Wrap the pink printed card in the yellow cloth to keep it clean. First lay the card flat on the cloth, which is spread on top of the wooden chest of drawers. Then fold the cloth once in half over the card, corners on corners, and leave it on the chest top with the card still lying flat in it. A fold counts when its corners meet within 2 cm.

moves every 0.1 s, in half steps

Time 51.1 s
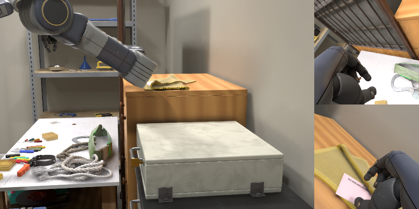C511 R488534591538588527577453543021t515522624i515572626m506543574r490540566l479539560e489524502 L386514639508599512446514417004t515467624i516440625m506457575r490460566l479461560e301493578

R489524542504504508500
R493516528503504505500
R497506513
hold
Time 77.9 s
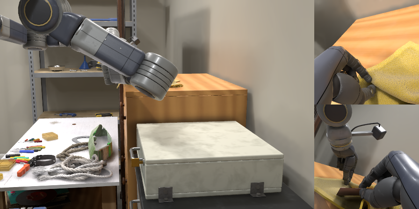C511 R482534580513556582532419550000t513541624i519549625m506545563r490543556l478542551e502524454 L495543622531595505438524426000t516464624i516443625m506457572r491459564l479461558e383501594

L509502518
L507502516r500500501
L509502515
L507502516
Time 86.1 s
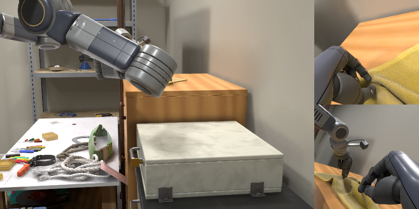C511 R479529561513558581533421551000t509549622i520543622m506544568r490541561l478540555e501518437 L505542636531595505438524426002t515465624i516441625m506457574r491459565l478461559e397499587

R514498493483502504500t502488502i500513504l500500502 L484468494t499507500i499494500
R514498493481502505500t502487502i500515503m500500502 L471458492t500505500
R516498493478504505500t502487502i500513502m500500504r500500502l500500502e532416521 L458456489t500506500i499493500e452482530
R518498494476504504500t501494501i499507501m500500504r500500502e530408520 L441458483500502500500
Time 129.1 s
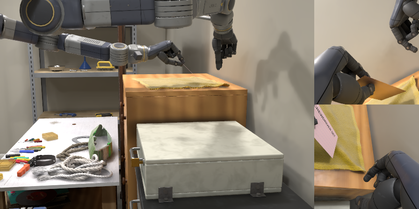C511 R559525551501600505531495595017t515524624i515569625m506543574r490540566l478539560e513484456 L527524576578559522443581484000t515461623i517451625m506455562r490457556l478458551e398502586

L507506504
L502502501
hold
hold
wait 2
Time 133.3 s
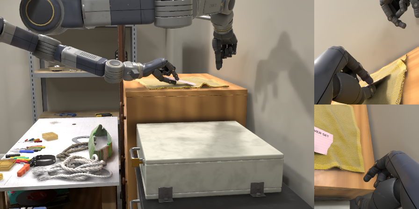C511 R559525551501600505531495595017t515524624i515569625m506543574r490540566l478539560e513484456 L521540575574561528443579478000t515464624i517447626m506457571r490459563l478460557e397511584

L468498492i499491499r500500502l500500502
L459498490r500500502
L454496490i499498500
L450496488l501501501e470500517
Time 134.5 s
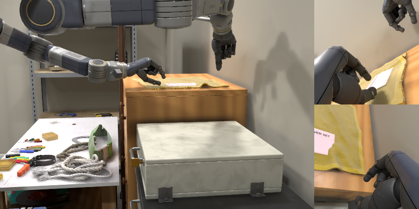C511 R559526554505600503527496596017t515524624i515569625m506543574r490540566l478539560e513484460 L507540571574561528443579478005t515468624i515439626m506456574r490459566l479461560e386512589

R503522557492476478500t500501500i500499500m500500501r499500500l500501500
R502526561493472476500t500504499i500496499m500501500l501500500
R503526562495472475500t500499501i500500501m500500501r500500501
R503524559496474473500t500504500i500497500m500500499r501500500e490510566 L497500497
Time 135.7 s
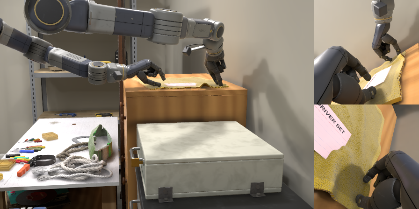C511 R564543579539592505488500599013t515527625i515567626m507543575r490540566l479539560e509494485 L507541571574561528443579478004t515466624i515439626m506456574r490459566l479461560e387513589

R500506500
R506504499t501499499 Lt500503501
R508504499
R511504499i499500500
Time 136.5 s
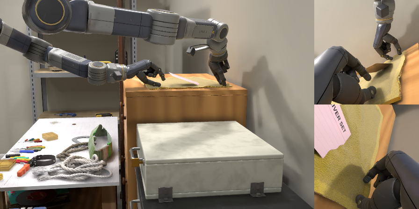C511 R567544580539592505487499599014t515526624i515566625m507543575r490540566l479539560e507494491 L507542571574561528443579478004t515466624i515439626m506456574r490459566l479461560e387513589

hold
Lt499505501
Lt499506501
Ri499502500
hold
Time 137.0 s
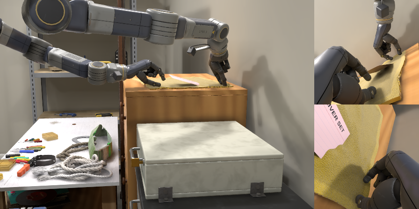C511 R568544580539592505487500599014t515526624i515567625m507543575r490540566l479539560e506494492 L507542571574561528443579478004t515466624i515439626m506456574r490459566l479461560e387513589

Lt499507501
L498496499
L498494499t499509501i500498500
L500490503t499508500
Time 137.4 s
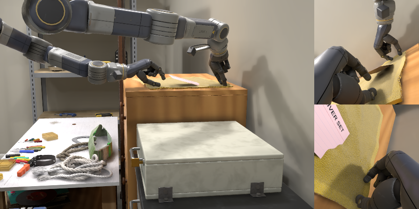C511 R568544580539592505487500599014t515526624i515567625m507543575r490540566l479539560e506494492 L507541572574561528443579478008t515470625i515438626m506456574r490459566l479461560e387513589

L501488506499504502500t500509500i500497500
Ri500502500 L504488511500508503500
L507490516500510503500t500507500i500496500
Ri500501500 L509492520499510504500
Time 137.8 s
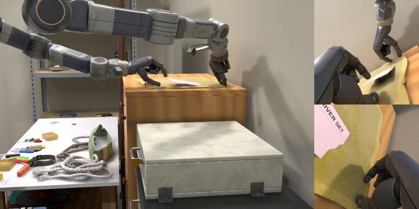C511 R568544580539592505487500599014t515526624i515568625m507543575r490540566l479539560e506494492 L508539574574563524440578481018t515478624i516435626m506456574r490459566l479461560e386510590

L508494519497510503500t500499500i500496500
Rt501503500i501498500m500500499 L506494515499508502500t500497500
Rt501508498i501494499m500500497r500500498l500501498 L502496510500506500500t500496500
Rt501512497i501490498r500500497l500500497 L502498504500504500500
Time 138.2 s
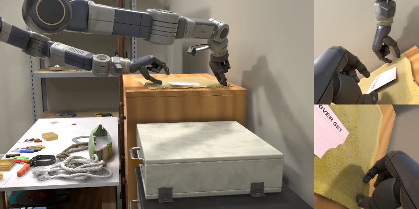C511 R568544580539592505488500599009t515530624i516565625m507544573r490540565l479539558e506494492 L510538577574564519438577484017t515476624i516432626m506456574r490459566l479461560e384508592

Rt501509498i501492498m500500497l501500497
Rt501502500i500498500m500500497r500500497l501500497 Lt500499500
Ri500501501m500500497r500500497
Rt500497501i499502501
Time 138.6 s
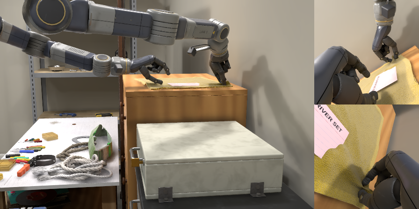C511 R568544580539592505487500599001t515536622i516560624m507544569r490540561l479539555e506494491 L510538577574564519438577484016t515475624i516432626m506456574r490459566l479461560e384508592

Rt500496501i499503501m499500500r500501500
Rt500493501i499505501m500500502r500500503l500500502
Rt500492501i499507501m500500505r500500504l500499503
Rt500492501r500500504
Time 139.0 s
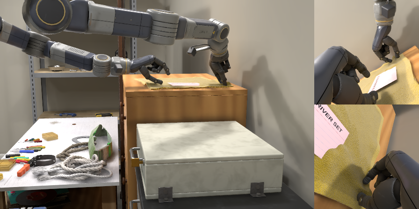C511 R568544580539592505488500599009t514530623i515564625m507543572r490540564l479539557e506494491 L510538577574564519438577484016t515475624i516432626m506456574r490459566l479461560e384508592

Rt501493501i500506501r500500502l500500502
Rt501494501i500506501r500500502
Rt502495501l500500501
Rt502495501i500506501l500500501
R495502496
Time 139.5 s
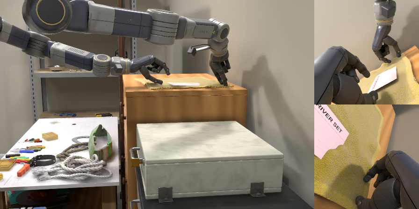C511 R568544580539592505488499599017t515524624i515569625m507544574r490540566l478539559e506494491 L510538577574564519438577484016t515475624i516432626m506456574r490459566l479461560e384508592

R495498496
R497488497
R494478498t501500500i499500500
R487474500502500501500t500501500
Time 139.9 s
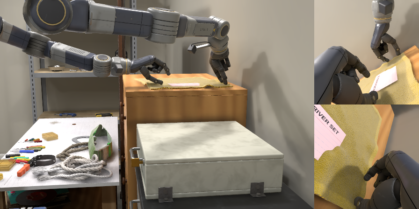C511 R568541580538592505488500599020t516523625i515571626m507544574r490540566l478539559e506493491 L510538577574564519438576484016t515475624i516432626m506456574r490459566l479461560e384508592

R478476498504498501500t499506499i500494499r500500499
R466484501507496504500t500512497i502488497m500500498r500500498l501501498
R458492501509494505500t499501500i500498500m500500501r500501500l501500500e510506469
R452496502511494506500t500503499i500496499m499500500r500501499l501500500e509508464
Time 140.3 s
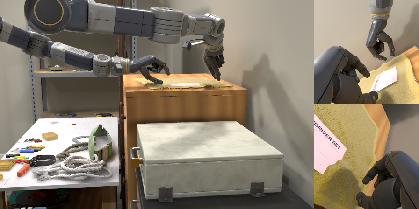C511 R561538581536593512484494599010t515529623i516564625m507543574r490540565l479539559e509493485 L510538577574564519438577484016t515475624i516432626m506456574r490459566l479461560e384508592

R452496502511494506500t499498501i499502501m500500501r500500501l500500501
R452496505511494506500i500499500
R455498504511494506500t501505499i501494499m500500498r500500499l500500499
R462502502509496505500t500499500i500501500m500500501r499500500l500500501
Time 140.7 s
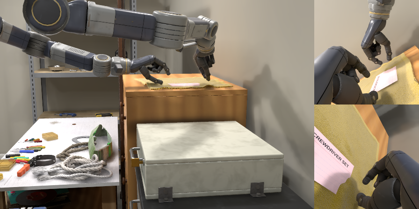C511 R552538582531593520481486597008t515530624i516563625m507543573r490540566l479539559e511496477 L510538577574564519438577484016t515475624i516432626m506456574r490459566l479461560e384508592

R473508501506498502500t501506499i501495499m499500500r500500499l500500499 L496498499
R483514502t499499501i499501501m500500502r500500501l500500501
R493518499t500502500i500498500m500501500
R496516499t501509497i501491497m500500497r500501498l500500498
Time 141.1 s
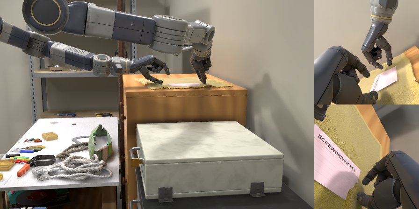C511 R549542583530593522480483597005t515532623i516561625m506544574r490540566l479539560e511499475 L510538577574564519438577484016t515475624i516432626m506456574r490459566l479461560e384508592

R498512499t500501500i500498500m499500500r499500500l501500500
R497508500t501506499i501495499m500500499r500500498l500500499
R496506499t500508498i501493498m500500497r500500497l500500497
Rt501507498i501493497l501500497
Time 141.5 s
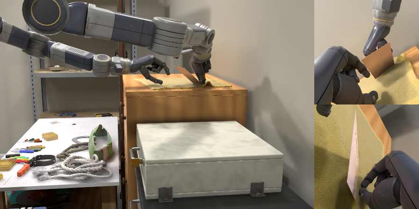C511 R549544583530593522480483597000t515541621i517552623m506544571r490540563l478539557e510500475 L510538577574564519438577484016t515475624i516432626m506456574r490459566l479461560e384508592

Rt501502500i500498500m500500497r500500497l501501498
Rt500498501i499502501m500500497r500500497l501501498
Rt500497502i499503502m500500497l500500498
Rt500496501r500501498l500501498
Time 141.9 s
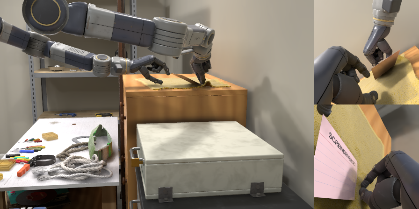C511 R549544583530593522480483597000t515540622i517554624m506544567r490540560l479540554e510500475 L510538577574564519438577484016t515475624i516432626m506456574r490459566l479461560e384508592

Rt501496501i500503501m501500500r500501500l500501500
Ri500502501m500500502r500501501l500500502
Rt501497502m500500503r500500502
Rt501497502r500499503l500499502
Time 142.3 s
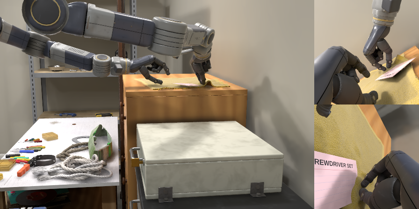C511 R549543583530593522480483597000t514539623i516556625m506544569r490541561l478540555e510500475 L510538577574564519438577484016t515475624i516432626m506456574r490459566l479461560e384508592

Ri500501500m500500502l501499502
Rm500500502r500500502
hold
Rm500500502r500500501l500500501
hold
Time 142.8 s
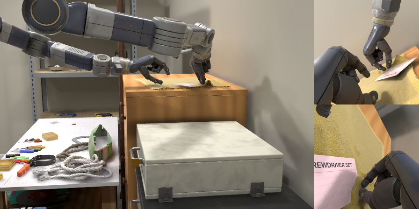C511 R549543583530593522480483597000t514539623i517557625m506544572r490541564l479539558e510500475 L510538577574564519438577484016t515475624i516432626m506456574r490459566l479461560e384508592

R498504499499498502500r500500501 L501498496500502500500
R498504499497498503500 L503498490499504502500
R498504499496500505500 L508498481497506500500
R500504500493500505500l500500501 L512498473497508500500
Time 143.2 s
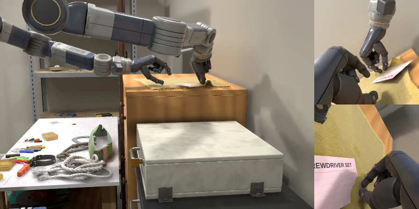C511 R549543583528594521480485597000t514539623i517557625m506544573r490541564l479539558e510500477 L512538574575565515437576485016t515475624i516432626m506456574r490459566l479461560e385508591

R500504500492498506500 L513496469497508500500
R498504499494498508500 L514496470497508500500
R498504499494498508500 L516498471496510502500
R498504499492498506500 L519498474496512502500
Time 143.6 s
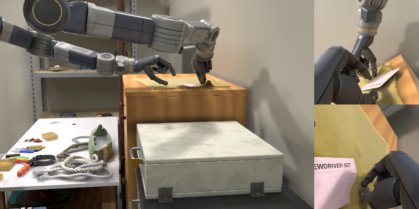C511 R549543583522596516479488597000t514539623i517557625m506544573r490541564l478539559e509498481 L515538567575566508435575488016t515475624i516432626m506456574r490459566l479461560e389508590

R498504499492498506500 L523498478496512502500
R497504500492498506500 L525500479496512502500
R497504500493500505500 L525500479494510501500
R497504500496500505500 L525500476494510501500
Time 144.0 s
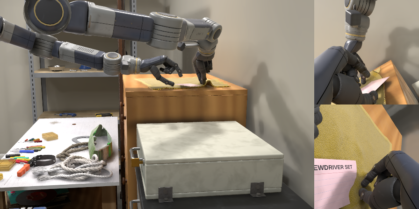C511 R549543583518598512479492597000t515539623i517557625m506544573r490541564l478539559e508497486 L522538562574567499433574491016t515475624i516432626m506456574r490459566l479461560e393509587

R498504499497500503500 L523502478496512502500
L524502481497510500500
R497506497 L519504487497508500500
L511508493
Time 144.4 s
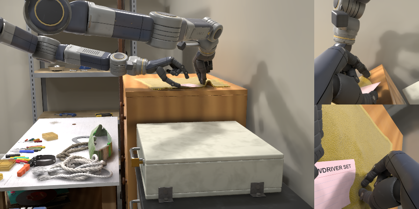C511 R549543583517598511479492598000t515539623i517557625m506544573r490541564l478539559e508496487 L526539558573568493432573494016t515475624i516432626m506456574r490459566l479461560e397513583

L504510498
L501508498
L500506500
hold
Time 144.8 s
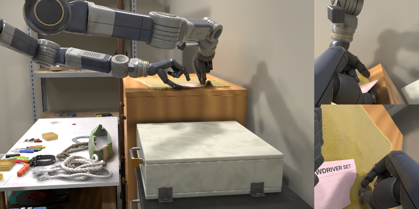C511 R549543583517598511479493598000t515539623i517557625m506544573r490541564l478539559e508496487 L528541558573568492432573494014t515473624i516432626m506456574r490459566l479461560e397516581

hold
Lt499503501
hold
Lt499504501
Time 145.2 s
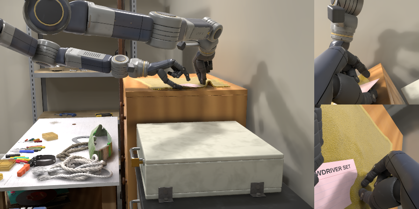C511 R549543583517598511479493598000t515539623i517557625m506544573r490541564l478539559e508496487 L527541558573568492432573494014t515472624i516432626m506456574r490459566l479461560e397516581

hold
Lt499505500
L502500501
L506500502t499506501
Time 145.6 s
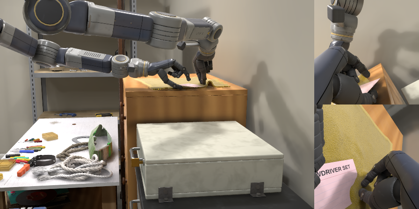C511 R549543583517598511479493598000t514539623i517557625m506544573r490541564l478539559e508496487 L528541559573568492432573494015t515473624i516432626m506456574r490459566l479461560e398516580

L512500502
L514500501
L516500503
L516500503t498505501
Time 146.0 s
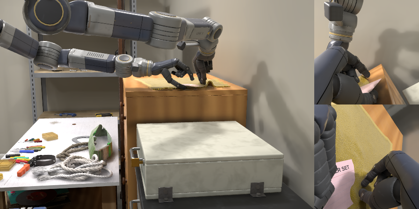C511 R549543583517598511479493598000t514539623i517557625m506544573r490541564l478539559e508496487 L532541559573568492432573494016t516474625i516432626m506456574r490459566l479461560e400518577

L517500504t498505500
L517500504
L513500506
L509496505
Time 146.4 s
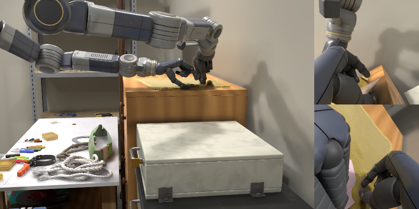C511 R549543583517598511479492598000t514539623i517557625m506544573r490541564l478539559e508496487 L535541560573568492432573494017t516476624i516432626m506456574r490459566l479461560e403521572

L504494508
L500490510t497503501
L495490512t497501501
L490490512
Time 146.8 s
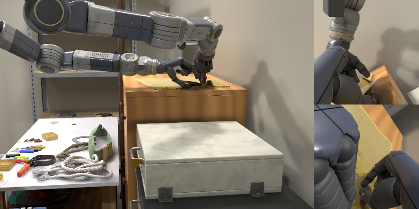C511 R549543583517598511479492598000t514540623i517557625m506544573r490541564l478539559e508496487 L536540562573568493432573494020t514479625i516432626m506456574r490459566l479461560e403521572

L485492511t498498500
L484492513t499497499
L487494510t500497499
L489494507t500497499
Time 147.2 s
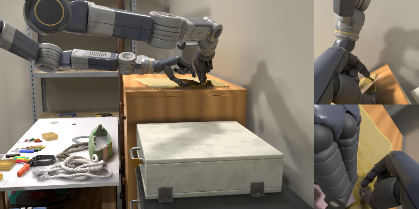C511 R549543583517598511479492598000t513540623i517557625m506544573r490541564l478539559e508496487 L533539565573568493432573494018t514476624i516432626m506456574r490459566l479461560e401520575

Lt500498500
Lt501498500
hold
hold
hold
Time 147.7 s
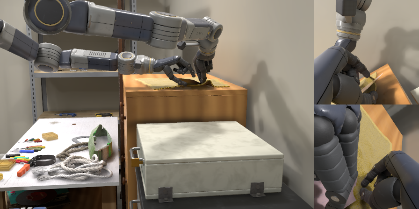C511 R549543583517598511479492598000t514541623i517557625m506544573r490541564l478539559e508496487 L533539565573568493432573494016t515475624i516432626m506456574r490459566l479461560e400520576

L496498502t500498500i499501500
L495500503500498497500t500499500
L495500503501496496500t500495499i500505499m500500499l500500499
L495500503502494494500t500491498i501509498m500500497r500500497l500500497
